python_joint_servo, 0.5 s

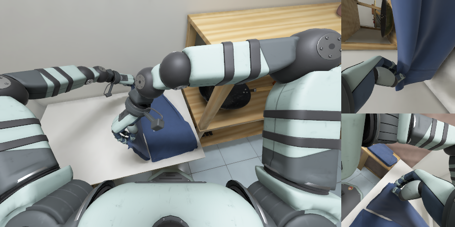R joints 125 10 86 112 31 -35 -57, 249 129 276, -24 -5 -97, -22 98 0, 0, tips 14 37 102, 18 50 106, 5 50 105, -11 44 103. L joints 120 38 30 82 2 -20 -115, 642 239 138, 51 11 -85, -21 98 0, 0, tips 15 -37 102, 17 -51 106, 3 -48 105, -11 -42 102. Torso joints 648. Base. Head 0 57. Camera 124 2 627, 54 0 -84, 0 -100 0
right.servo_j([2.178, 0.173, 1.507, 1.951, 0.545, -0.603, -0.990])
right.gripper.move(0.000)
right.move_thumb(0.014, 0.037, 0.102)
right.move_index(0.018, 0.050, 0.106)
right.move_middle(0.005, 0.050, 0.105)
right.move_ring(-0.011, 0.044, 0.103)
left.servo_j([2.101, 0.669, 0.525, 1.433, 0.028, -0.357, -2.015])
left.gripper.move(0.000)
left.move_thumb(0.015, -0.037, 0.102)
left.move_index(0.017, -0.051, 0.106)
left.move_middle(0.003, -0.048, 0.105)
left.move_ring(-0.011, -0.042, 0.102)
torso.move(0.648)
base.move(0.000, 0.000, 0.000)
head.move(-0.001, 1.000)

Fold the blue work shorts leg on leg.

right.move_thumb(0.019, 0.070, 0.079)
right.move_index(0.016, 0.024, 0.092)
right.move_middle(0.004, 0.037, 0.099)
right.move_ring(-0.010, 0.043, 0.102)
left.servo_j([2.101, 0.669, 0.525, 1.433, 0.027, -0.356, -2.015])
left.move_thumb(0.020, -0.071, 0.078)
left.move_index(0.016, -0.023, 0.092)
left.move_middle(0.004, -0.035, 0.098)
left.move_ring(-0.011, -0.043, 0.102)
head.move(0.002, 1.000)
